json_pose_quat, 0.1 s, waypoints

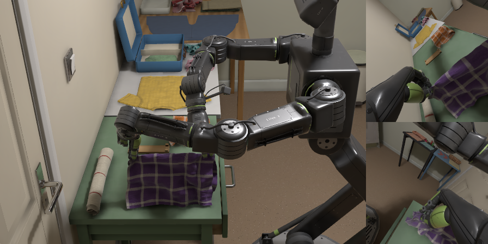R 391 175 954, -13 0 -99, -2 100 1, 0, tips 16 35 125, 27 48 125, 6 50 125, -10 43 56, -22 42 51. L 631 180 950, 14 -1 -99, -4 100 -2, 0, tips 20 -46 123, 23 -62 124, 7 -50 127, -10 -43 56, -22 -42 51. Base. Camera 398 1498 1828, 4 -87 -50, -100 -3 -3
{"right": {"position": [0.391, 0.175, 0.954], "rotation": [0.067, 0.011, -0.998, -0.003], "gripper": 0.000, "thumb": [0.016, 0.035, 0.125], "index": [0.027, 0.048, 0.125], "middle": [0.006, 0.050, 0.125], "ring": [-0.010, 0.043, 0.056], "little": [-0.022, 0.042, 0.051]}, "left": {"position": [0.631, 0.180, 0.950], "rotation": [0.068, -0.021, 0.997, -0.006], "gripper": 0.000, "thumb": [0.020, -0.046, 0.123], "index": [0.023, -0.062, 0.124], "middle": [0.007, -0.050, 0.127], "ring": [-0.010, -0.043, 0.056], "little": [-0.022, -0.042, 0.051]}, "base": [0.000, 0.000, 0.000]}

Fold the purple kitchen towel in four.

{"right": {"position": [0.391, 0.138, 0.925], "rotation": [0.068, 0.002, -0.998, -0.003], "thumb": [0.018, 0.063, 0.114], "index": [0.020, 0.036, 0.120], "middle": [0.005, 0.039, 0.119], "little": [-0.021, 0.041, 0.051]}, "left": {"position": [0.632, 0.143, 0.920], "rotation": [0.071, -0.014, 0.997, -0.006], "thumb": [0.016, -0.054, 0.120], "index": [0.023, -0.061, 0.124], "middle": [0.006, -0.041, 0.122], "ring": [-0.010, -0.041, 0.057], "little": [-0.021, -0.041, 0.052]}, "base": [0.000, 0.001, 0.001]}
